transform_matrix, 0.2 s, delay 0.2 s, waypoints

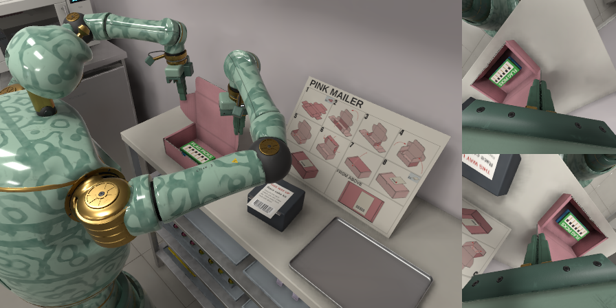R 530 -114 173, 4 9 -100, -81 59 2, 2. L 529 149 172, 3 -9 -100, 81 58 -2, 2. Base. Camera -44 -702 775, 52 56 -65, 73 -68 0
right matrix: -0.586 -0.809 0.038 0.530 -0.804 0.587 0.092 -0.114 -0.096 0.024 -0.995 0.173; gripper: 0.002
left matrix: -0.580 0.814 0.033 0.529 0.810 0.580 -0.086 0.149 -0.089 -0.024 -0.996 0.172; gripper: 0.002
base: 0.000 0.000 0.000

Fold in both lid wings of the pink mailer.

right matrix: -0.804 -0.592 0.059 0.526 -0.588 0.806 0.072 -0.107 -0.090 0.023 -0.996 0.172; gripper: 0.000
left matrix: -0.799 0.598 0.055 0.526 0.595 0.801 -0.062 0.137 -0.081 -0.017 -0.997 0.173; gripper: 0.000
